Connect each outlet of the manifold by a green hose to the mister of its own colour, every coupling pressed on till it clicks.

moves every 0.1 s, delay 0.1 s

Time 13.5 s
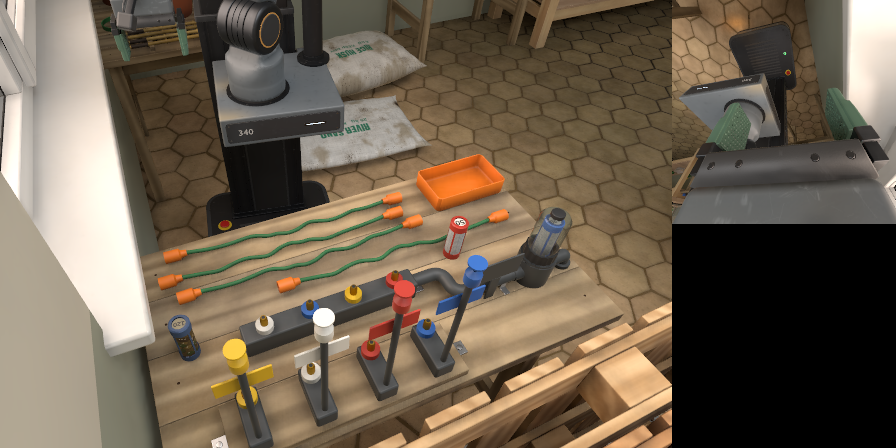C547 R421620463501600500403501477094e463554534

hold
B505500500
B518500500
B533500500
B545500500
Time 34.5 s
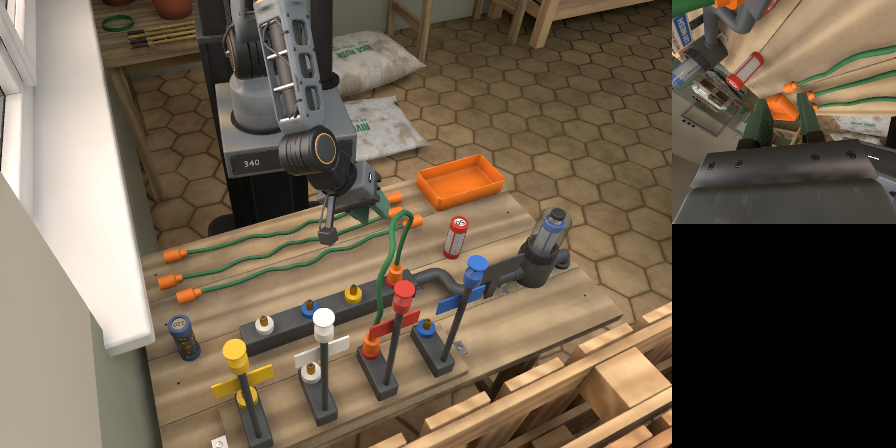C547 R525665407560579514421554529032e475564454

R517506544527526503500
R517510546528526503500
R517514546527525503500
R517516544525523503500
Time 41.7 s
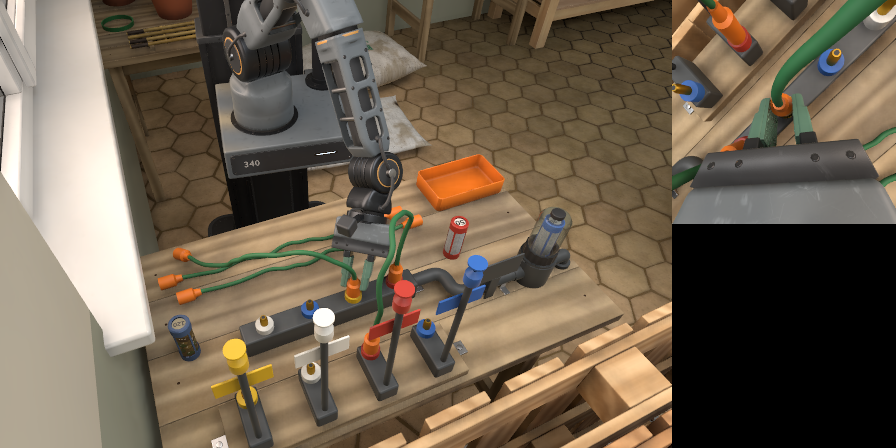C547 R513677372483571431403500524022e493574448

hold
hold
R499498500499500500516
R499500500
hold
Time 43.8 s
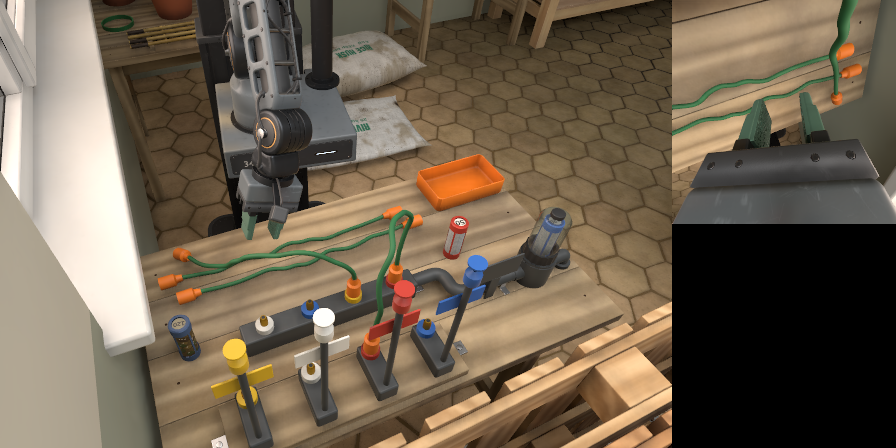C547 R469669395475594478413468463038e469559462

R442507507525482502500
R442508507523484500500
R446509506520486500500
R455510504516488500500
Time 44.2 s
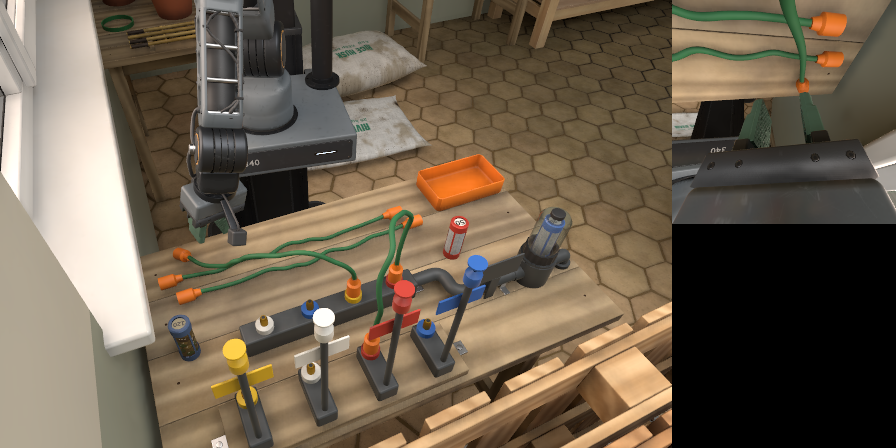C547 R445671398474596507428485432038e461563454

R465511503513490499500
R480513502508495500500
R493513501
R500508500
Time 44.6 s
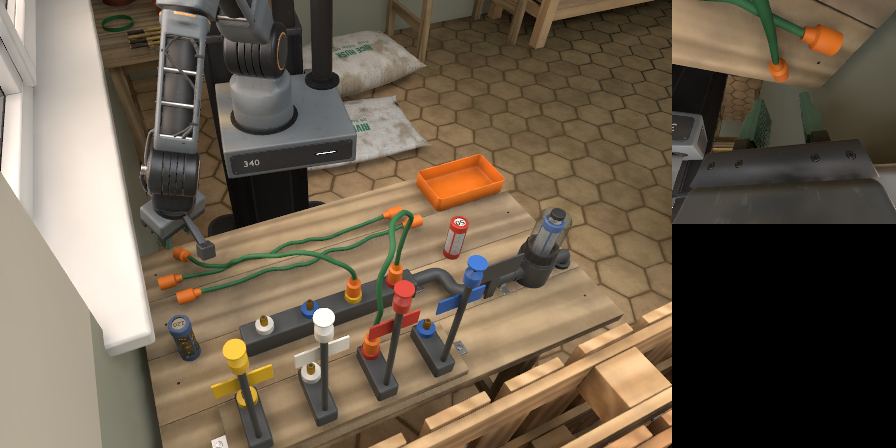C547 R430677399473594522439501421038e454569445

R500503500
R500501500500499500500
R500500500
hold
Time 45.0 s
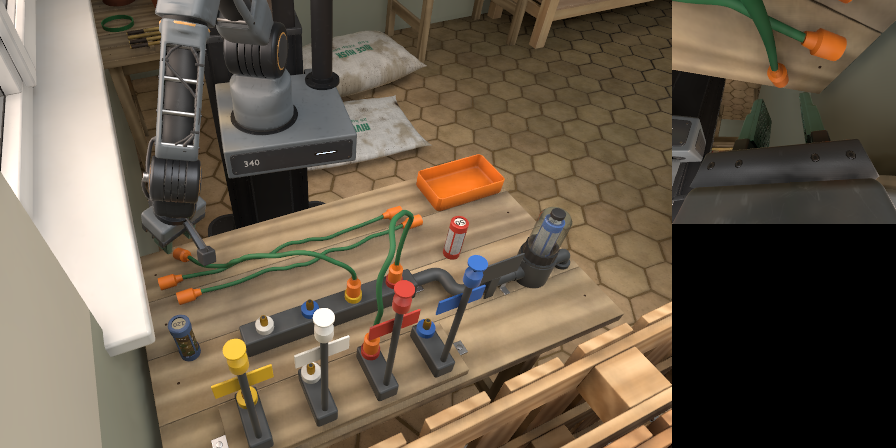C547 R430678399472594522439500421038e454569445

R500502500
R501514501499501499500
R502525502498501499500
R502525501
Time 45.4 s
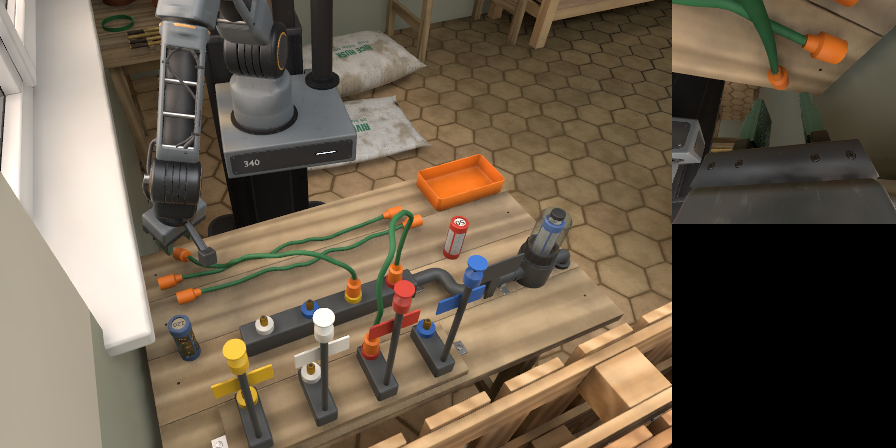C547 R430681399473594521439500421038e454570444

R501518500499500500462
R500509500
R500503500
R500501500
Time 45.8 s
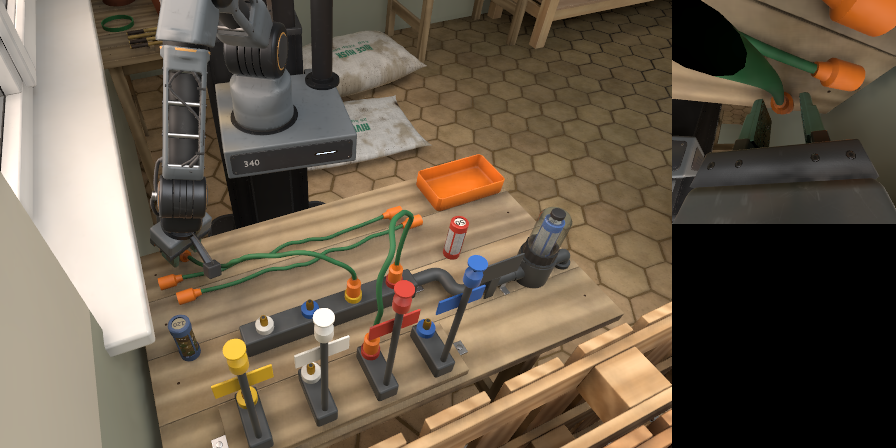C547 R431689400473594520439499421037e453574440

hold
hold
hold
hold
R505489497498501498500
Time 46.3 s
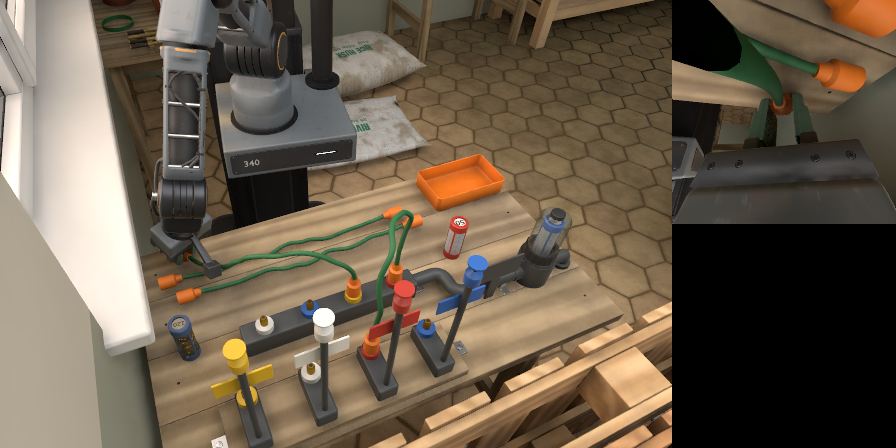C547 R431689400473594520439499421023e453574439

R512479492495501496500
R528478480490502494500
R543482468487503491500
R547484459485504489500
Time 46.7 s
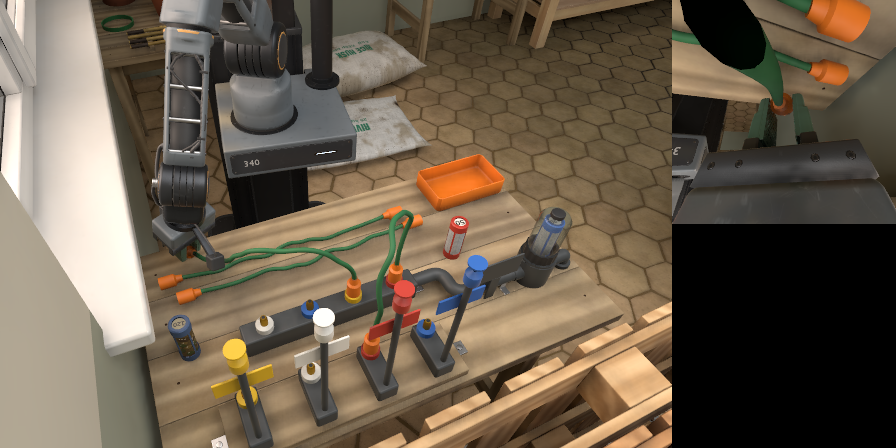C547 R440682394480598510436495423023e457569445

R544484455483505486500
R536483449480508482500
R527482443478510479500
R521483440477511479500
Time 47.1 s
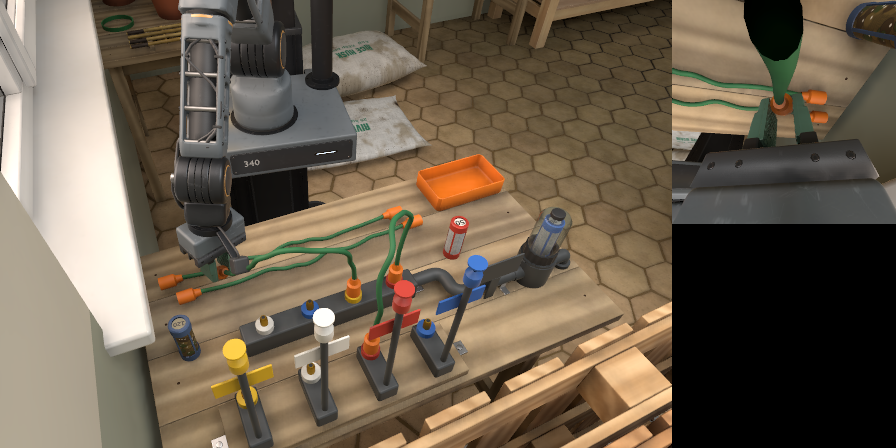C547 R456675376499599489429492430023e460569445

R520484438478510481500
R520485438481508484500
R519487438483507485500
R517489442485506487500
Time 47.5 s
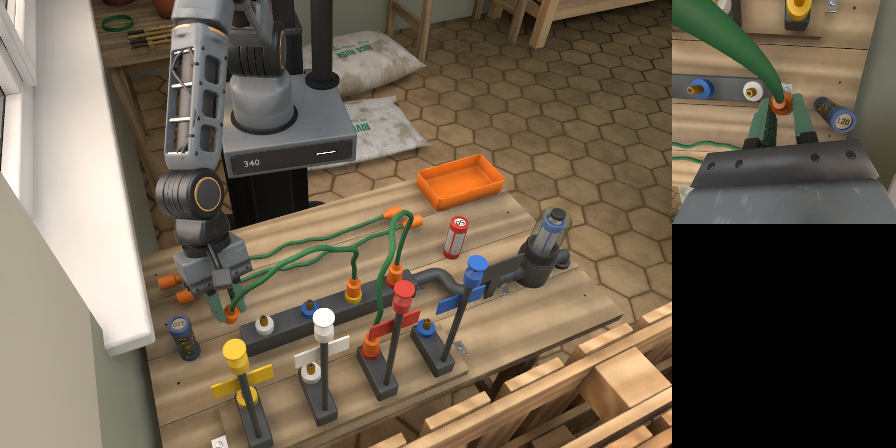C547 R466668350523588458418494443023e459574439

R514492449487505489500
R510498461490504491500
R506504474493503493500
R503509487496502496500
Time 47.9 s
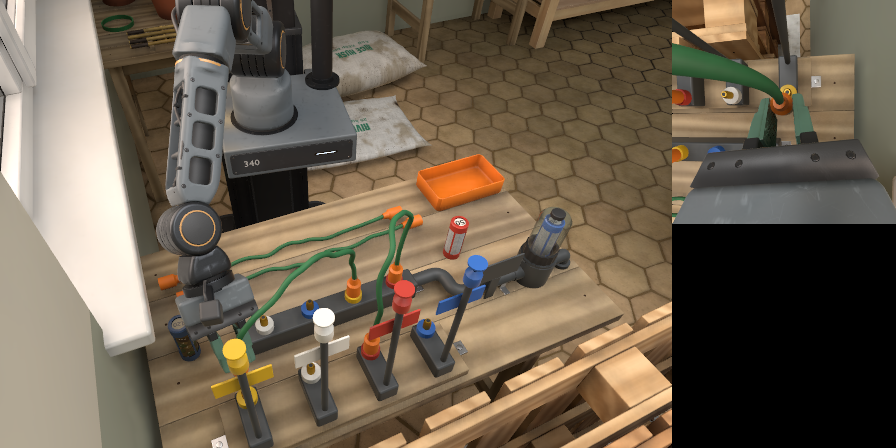C547 R473665328533574441413499451023e459584430

R501511496
R500507499499500500500
hold
hold
